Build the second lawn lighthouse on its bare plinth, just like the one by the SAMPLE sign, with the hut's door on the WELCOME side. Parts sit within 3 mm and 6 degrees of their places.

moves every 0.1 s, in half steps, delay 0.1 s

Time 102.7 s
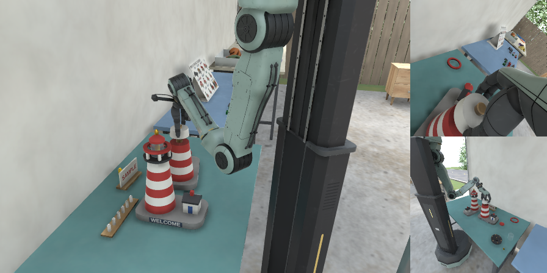C525 R472638571500600500504500600072t520509649i531600650m508601650r487552568e522623481

hold
R500500500
hold
R500500500
R500510500
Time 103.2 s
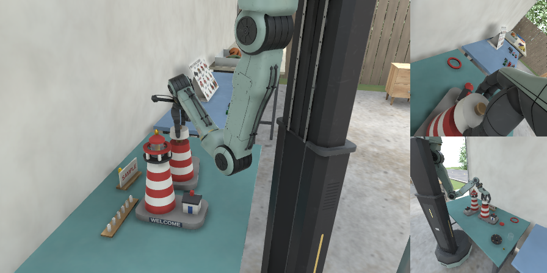C525 R472639571500600500504500600072t520509649i531600650m508601650r487552568e522624481

R500520497498500501500
R500522497
R502520499
R502518499
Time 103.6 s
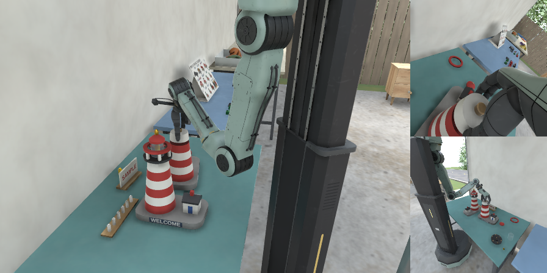C525 R472643570499600499504501600072t520509649i531600650m508601650r487552568e523624480

R500518500
R500510500
R500502500
hold
